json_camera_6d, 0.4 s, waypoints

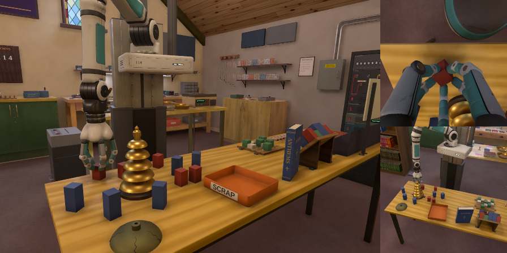R -316 130 795, -2 98 19, 95 7 -29, 34, tips 0 -25 147, 22 -7 147, 14 21 147, -15 21 147, -23 -7 147. Camera 1055, 2 -98 -19
{"arm": {"position": [-0.316, 0.130, 0.795], "rotation": [0.303, -0.180, 0.936, 0.953, 0.074, -0.294], "gripper": 0.034, "thumb": [0.000, -0.025, 0.147], "index": [0.022, -0.007, 0.147], "middle": [0.014, 0.021, 0.147], "ring": [-0.015, 0.021, 0.147], "little": [-0.023, -0.007, 0.147]}}

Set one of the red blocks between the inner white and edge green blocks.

{"arm": {"position": [-0.314, 0.115, 0.792], "rotation": [0.313, -0.183, 0.932, 0.950, 0.077, -0.304], "gripper": 0.011, "thumb": [0.000, -0.001, 0.134], "index": [-0.008, 0.002, 0.127], "middle": [-0.004, -0.005, 0.128], "ring": [0.003, -0.005, 0.128], "little": [0.005, 0.001, 0.128]}}
